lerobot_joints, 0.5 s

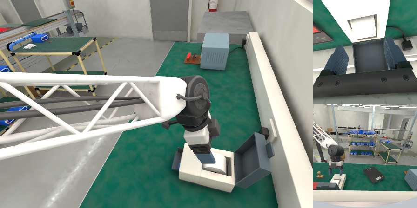R joints -57 -7 67 56 -26 53 72, 560 720 137, 42 0 -91, 1 100 0, 74. Camera 530 418 550, -27 71 -65, 95 30 -8
{"j1.pos": -57.4, "j2.pos": -7.3, "j3.pos": 66.9, "j4.pos": 56.4, "j5.pos": -26.1, "j6.pos": 53.4, "j7.pos": 71.5, "grip.pos": 79}

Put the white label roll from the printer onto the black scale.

{"j1.pos": -55.9, "j2.pos": -4.0, "j3.pos": 67.5, "j4.pos": 55.1, "j5.pos": -26.8, "j6.pos": 50.4, "j7.pos": 71.5, "grip.pos": 79}
